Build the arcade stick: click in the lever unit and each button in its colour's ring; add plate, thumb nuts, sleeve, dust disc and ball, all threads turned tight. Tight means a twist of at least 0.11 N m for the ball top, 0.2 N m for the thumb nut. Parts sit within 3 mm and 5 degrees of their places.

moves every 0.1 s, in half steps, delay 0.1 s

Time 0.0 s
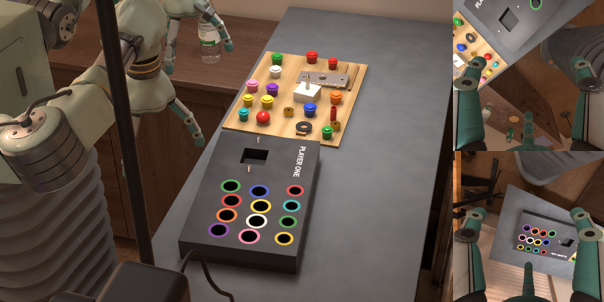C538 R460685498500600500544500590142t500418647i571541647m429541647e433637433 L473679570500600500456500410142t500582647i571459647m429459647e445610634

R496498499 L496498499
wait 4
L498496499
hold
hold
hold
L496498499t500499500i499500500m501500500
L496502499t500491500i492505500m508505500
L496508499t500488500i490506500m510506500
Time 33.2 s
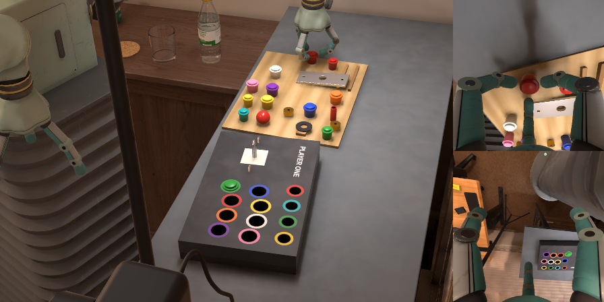C538 R410685486500600500567500574142t500418647i571541647m429541647e367641433 L547746671500600500600500491040t500529632i524486632m476486632e483656672

Lt500504501i496502500m504502500
L496498499i496502500m504502500
L495482496i496503500m504502500
L493464490500502500500i496503500m504502500
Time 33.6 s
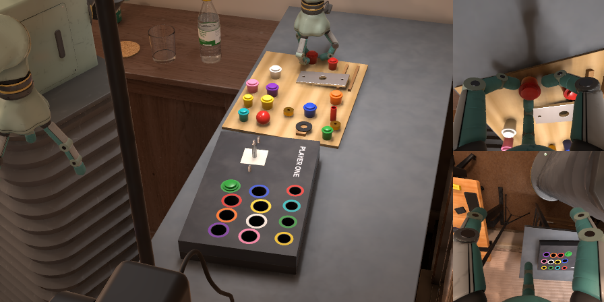C538 R410685486500600500567500574142t500418647i571541647m429541647e367641433 L547749671500600500600500491035t500532633i520488632m481489632e484657671

L483444459500508500500i496503500m504502500
L472432425500516500500i496502500m504503500e473470519
L459432396500524500500i496502500m504503500e473472519
L453438378500528500500i496502500m504503500
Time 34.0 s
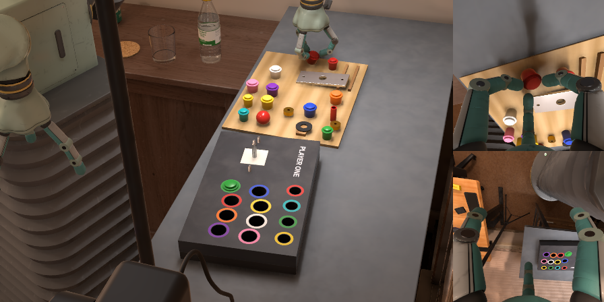C538 R410685486500600500567500574142t500418647i571541647m429541647e367641433 L545743667500600500599500488029t500532633i515492633m485491633e481653673

L450448368500530500500i496502500m504502500
L448456364500532500500i496502500m504502500
L447464361499532502500i496502500m504502500
L447466361499532502500i496503500m504502500
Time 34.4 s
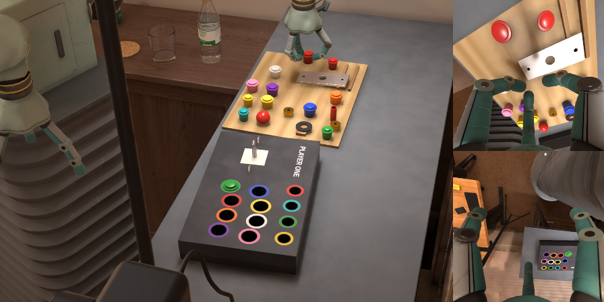C538 R410685486500600500567500574142t500418647i571541647m429541647e367641433 L538734647501600501596500473022t500532633i511494633m490494633e478649675

L446468360499532502500i496503500m504502500
L446470360500532500500i496503500m505503500
L445472362500532500500t500499500i498501499m502501499
L447474361500532500500t500496498i495502496m505502496
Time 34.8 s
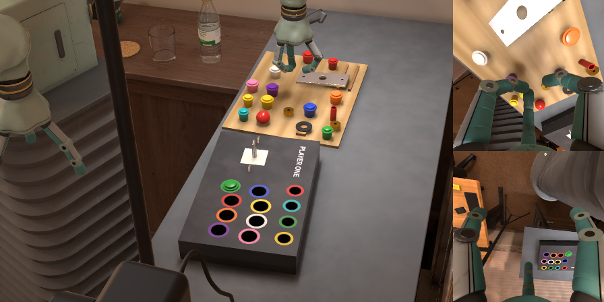C538 R410685486500600500567500574142t500418647i571541647m429541647e367641433 L530729625500600500590500456016t500532633i507497633m493497633e482651673

L447476361499532502500t500496499i496501499m503501499
L447476361499532502500
L446478360499532502500
L446478360500532500500e574572403
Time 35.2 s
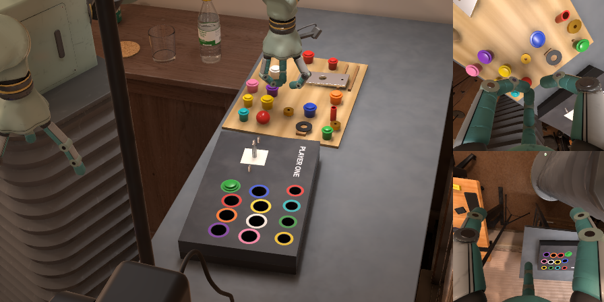C538 R410685486500600500567500574142t500418647i571541647m429541647e367641433 L522726603500600500581500441012t500529632i507498634m494497634e491660665

L447480359498532499500e575564386
L447480359498532499500t500502501
L447482359500532500500i494502496m506502496
L444484359500532500500t500502500i497500498m503501498
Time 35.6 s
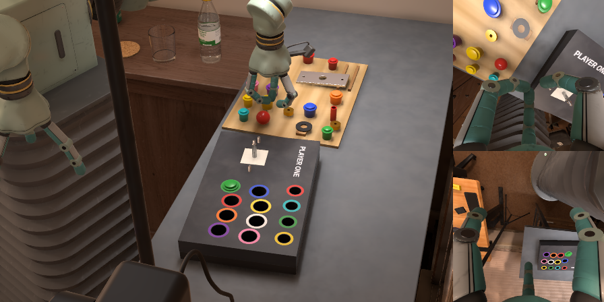C538 R410685486500600500567500574142t500418647i571541647m429541647e367641433 L514723580500600500569500428012t500529633i507498634m494497634e502671649

L444486359500534500500t500499499
L446490360500534500500
L447494359500534500500
L447500359500532500500
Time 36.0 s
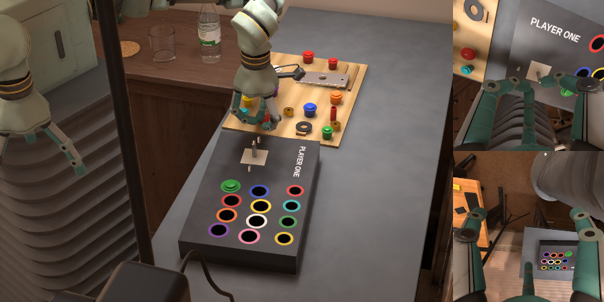C538 R410685486500600500567500574142t500418647i571541647m429541647e367641433 L506721558500600500555500416013t500529632i507498634m494498634e511676626

L446506360500532500500
L446516363498532499500t500504502i496500498m504501498
L450536371497530500500t500501501i493502495m507503495
L455554385497526500500t500497499i489504492m510504492e484524382
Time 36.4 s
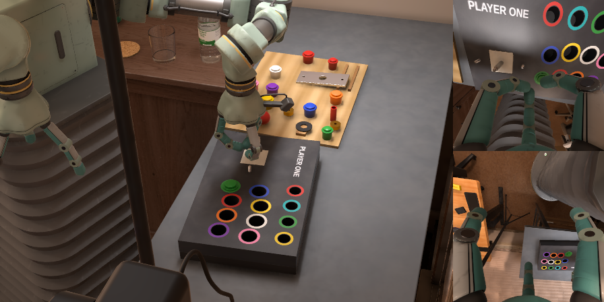C538 R410685486500600500567500574142t500418647i571541647m429541647e367641433 L498722535500600501539501408013t500529633i507498634m494498634e514677602

L468562417499518502500t500494498i488504491m512505491
L481560450498512499500
L490548480
L495534494m511503492
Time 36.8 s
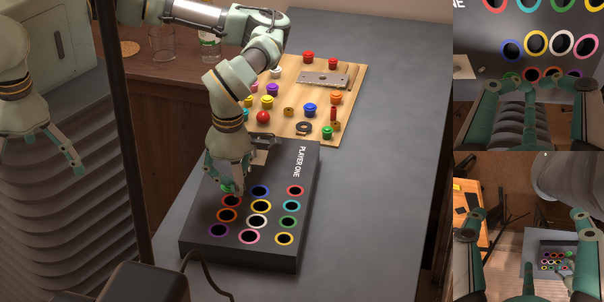C538 R409685485500600500567500574142t500418647i571541647m429541647e367641433 L492731519500600501528501404010t500526632i506502633m494500633e512681586

L497518500
Li489501492
hold
Lm510502492
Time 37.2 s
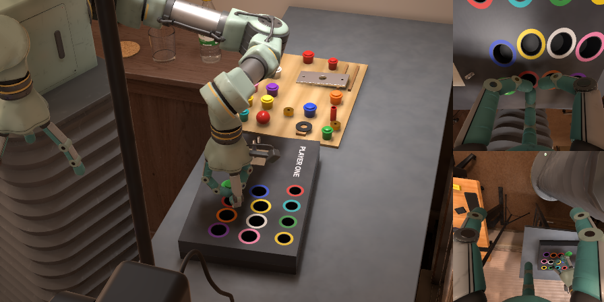C538 R409685486500600500567500574142t500418647i571541647m429541647e367641433 L492735518501600500526500404009t500525632i506502632m494501633e511684586

Li491500494m509502493
hold
Lm508502494
L500498503i492500494
L501498506
Li493500494m507501494
hold
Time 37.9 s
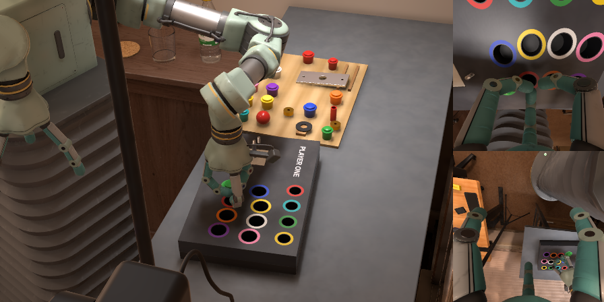C538 R409685486500600500567500574142t500418647i571541647m429541647e367641433 L492735519501600500526500404009t500525631i506503631m495502631e511684586

Li493500495m506501494
L499498502i494500495m506501495
Li494500496
Lm506501496
Li495500496m505501496
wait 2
Lm504501496
Li496500497
hold
Li497500497m503502497
L499486504t500502500i502497500m497499500
L501470508t500504501i516490504m484489504
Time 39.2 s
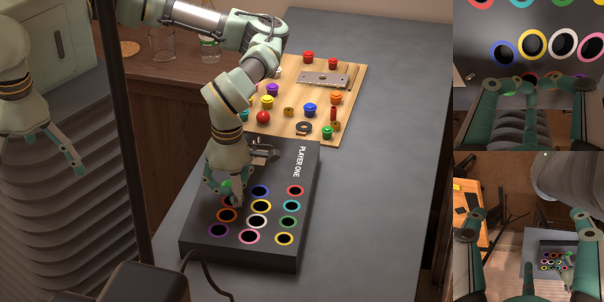C538 R409685486500600500567500574142t500418647i571541647m429541647e367641433 L492736519501600500526500404010t500525631i506504628m494503628e512684586

L509452534500498500500t500506502i527483506m474482505
L520440566500494500500t500506502i525483505m476483504
L532444600500492500500i515488502m486489501
L539456623500490500500i504494500
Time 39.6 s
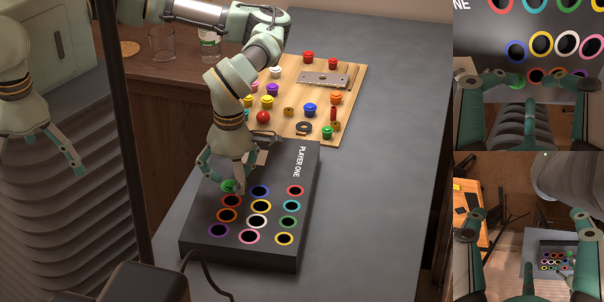C538 R409685485500600500567500574142t500418647i571541647m429541647e367641433 L494729524501600500528500404048t500532633i530488633m471486633e513680590

L543472634500490500500t500500499m500499500
L544484640502488501500i498499499m501500500
L545492638502488501500m502500500
L545496638502488501500i498500500m502500500
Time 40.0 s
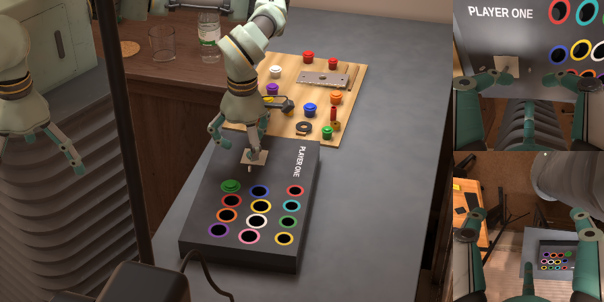C538 R410685486500600500567500574142t500418647i571541647m429541647e367641433 L501724545500600500534499406052t500532633i531484633m469484633e514676611

L545500638500488500500
L544504640500488500500
L544506640500488500500i499500500m501500500
L544508640500490500500i499500500m501500500
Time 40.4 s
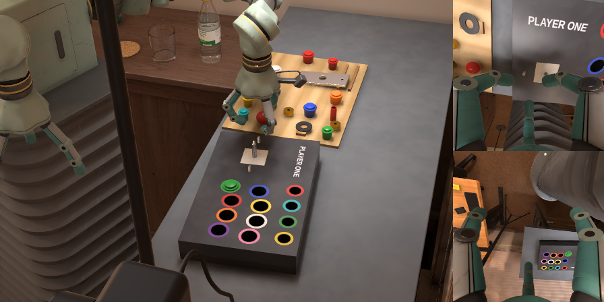C538 R410685486500600500567500574142t500418647i571541647m429541647e367641433 L509725567500600500540500408050t500532633i530484633m470484633e509672635

L544510637501490498500i498500500m502500500
L544510637501490498500i499500500
L544512637501488498500m501500500
L545512638500488500500
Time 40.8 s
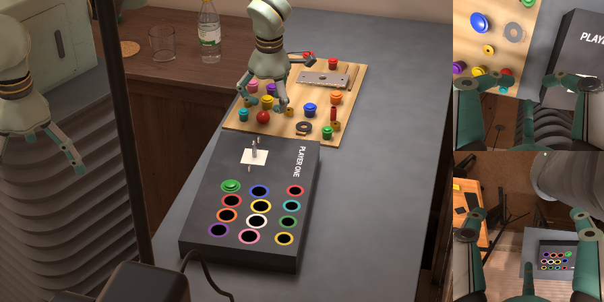C538 R410685486500600500567500574142t500418647i571541647m429541647e367641433 L515727586500600500544500410049t500532633i528484633m472484633e499666655

L543512638500488500500
L544512637500488500500
L544512637501488498500
L544514637501488498500
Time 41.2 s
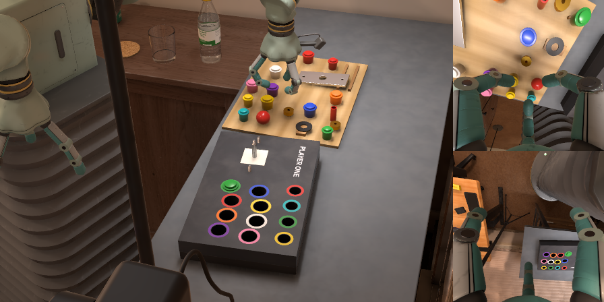C538 R410685486500600500567500574142t500418647i571541647m429541647e367641433 L524730611500600500550500414049t500532633i528484633m472484633e487658668

L544514637501488498500
L544516637500488500500
L544516637500490500500
L544516637500490500500
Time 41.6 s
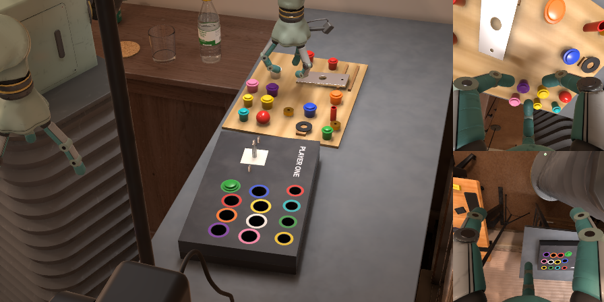C538 R410685486500600500567500574142t500418647i571541647m429541647e367641433 L531733632500600500556500417049t500532633i528484633m472484633e479652675

L544516637501490498500
L544518637501488498500e495504504
L542520636501488498500e503516500
L541522630501488498500
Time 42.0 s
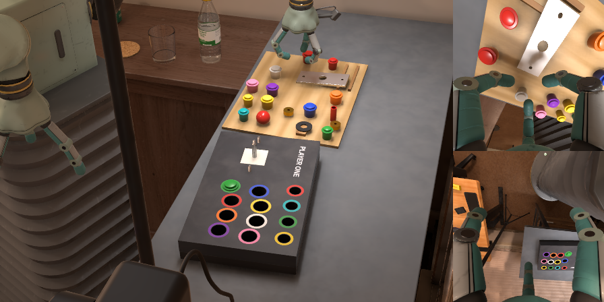C538 R410685486500600500567500574142t500418647i571541647m429541647e367641433 L538736654500600500561500421049t500532633i528484633m472484633e477650676

L534524604
L522524573501494498500
L511520539
L502512517
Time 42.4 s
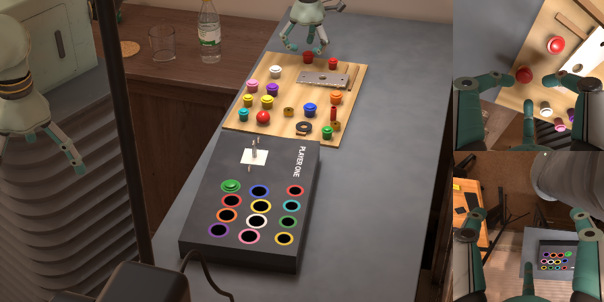C538 R410685486500600500567500574142t500418647i571541647m429541647e367641433 L544740670500600500564500424049t500532633i528484633m472484633e479653675

hold
hold
hold
hold
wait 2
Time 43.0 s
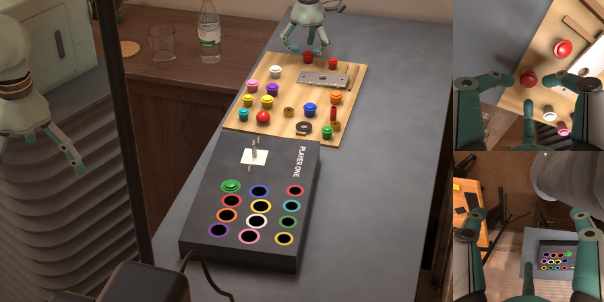C538 R410685486500600500567500574142t500418647i571541647m429541647e367641433 L544742672500600500565500424049t500532633i528484633m472484633e479654675

L495496496
hold
hold
hold
L499522502t500498500i498501500m502501500
